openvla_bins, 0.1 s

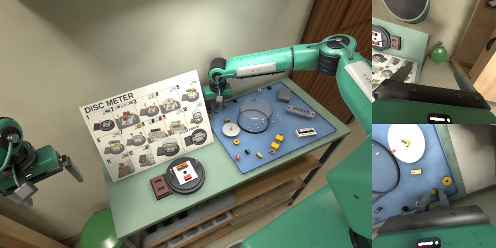R 136 -69 999, 7 64 77, -99 16 -5, 24. L -318 156 541, 8 64 76, -87 41 -26, 110. Base. Camera 763, -7 -64 -76

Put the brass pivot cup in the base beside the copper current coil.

128 129 129 128 128 128 56 128 128 128 128 128 128 255 128 128 128
